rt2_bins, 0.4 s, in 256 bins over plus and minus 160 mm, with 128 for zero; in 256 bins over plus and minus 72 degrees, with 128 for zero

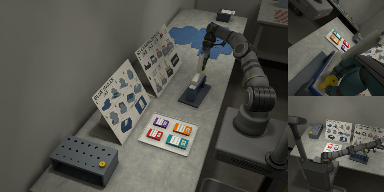R 363 -369 151, 0 0 -100, 16 99 -1, 17, tips 12 24 104, 20 54 105, 5 53 104. Base. Camera 172 975 991, 30 -72 -63, -92 -39 2

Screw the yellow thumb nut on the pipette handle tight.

0 128 129 128 128 128 45 249 129 126 129 128 129 128 127 128 129 128 128 128
